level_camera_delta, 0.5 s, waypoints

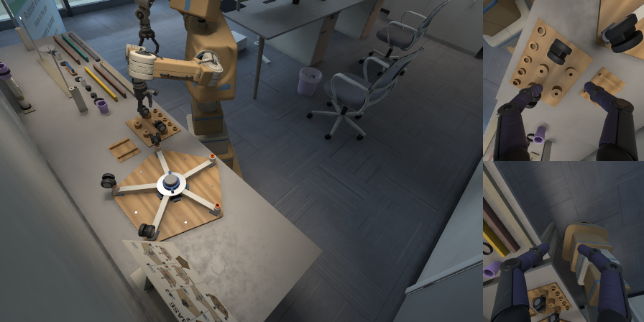R -500 878 1585, 0 100 0, 95 0 32, 46, tips 0 -31 146, 0 31 147. L -404 899 1055, 3 100 2, -17 2 -99, 68, tips 0 42 146, 0 -42 146. Base. Camera 1067, 7 76 64, 100 -9 0

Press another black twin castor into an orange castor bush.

R500500501500500500499t500500500i500500500 L448526620499404497499t500500500i500500500
